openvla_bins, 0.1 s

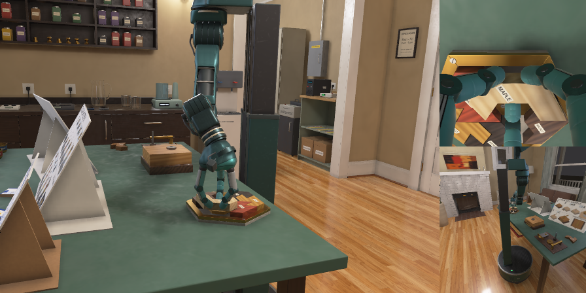R -7 142 973, -3 98 21, -78 -15 61, 29, tips 0 -18 153, 16 9 152, -28 16 153. Base. Camera 386, 3 -98 -20

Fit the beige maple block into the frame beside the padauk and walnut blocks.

128 129 128 128 128 128 26 128 128 128 128 128 128 128 128 128 128 128 128
